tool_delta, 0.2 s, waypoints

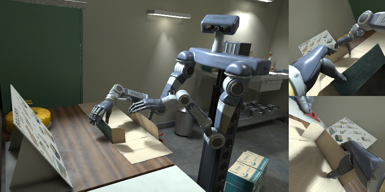R -181 495 1064, -16 87 -47, -28 -49 -82, 96, tips 16 -10 123, 21 105 124, 4 106 125, -12 107 122, -28 104 102. L 12 436 1080, -53 84 9, 84 51 19, 96, tips 15 12 123, 21 -105 125, 4 -107 126, -12 -107 122, -28 -104 102. Base. Camera 1358, 2 29 96, 100 -8 0

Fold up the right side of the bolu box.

R504496505499505491500t500496499i500503499m500500500r500499500l500500500 L481486520497504486500t498497500i500499500r500500500l500500501 B500500500
